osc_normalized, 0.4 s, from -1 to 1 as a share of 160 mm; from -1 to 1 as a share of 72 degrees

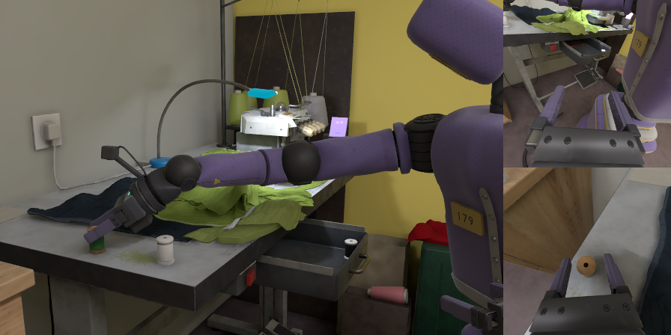R 667 -286 161, 83 -17 -53, -20 -98 0, 50. L 227 115 154, 1 -98 -17, -100 -2 5, 68. Camera 675 550 447, -32 -92 -22, -94 33 0

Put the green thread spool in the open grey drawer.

[0.002, -0.002, -0.011, 0.000, 0.000, 0.000, -0.47, 0.002, 0.001, -0.001, 0.000, 0.000, 0.000, -1.00]
